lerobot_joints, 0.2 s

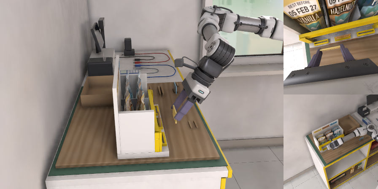R joints -16 101 -97 92 -113 82 89, 611 531 106, 52 20 -83, 38 -92 1, 59. Torso joints 627. Base. Camera 420 1350 527, 32 -86 -40, -94 -34 -3
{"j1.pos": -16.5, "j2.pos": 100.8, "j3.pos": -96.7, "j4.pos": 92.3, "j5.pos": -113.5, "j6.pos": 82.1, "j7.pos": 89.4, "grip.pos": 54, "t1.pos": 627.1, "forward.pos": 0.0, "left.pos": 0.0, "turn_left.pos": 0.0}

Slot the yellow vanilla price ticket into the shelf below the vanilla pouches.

{"j1.pos": -22.7, "j2.pos": 98.8, "j3.pos": -98.1, "j4.pos": 82.6, "j5.pos": -114.5, "j6.pos": 80.0, "j7.pos": 86.5, "grip.pos": 47, "t1.pos": 627.1, "forward.pos": 0.0, "left.pos": 0.0, "turn_left.pos": 0.0}
